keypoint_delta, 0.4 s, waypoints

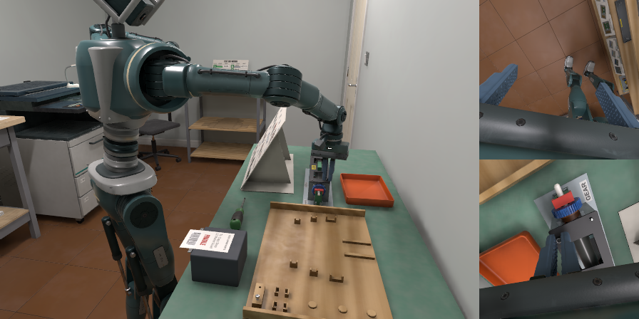R 287 440 1004, 0 100 0, -91 0 42, 7. L -296 262 1514, 0 100 0, 62 0 -78, 110. Base. Camera 532, 0 35 94, 100 1 0

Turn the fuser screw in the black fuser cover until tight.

R500501500514500494487500506 L500500500 B500500500
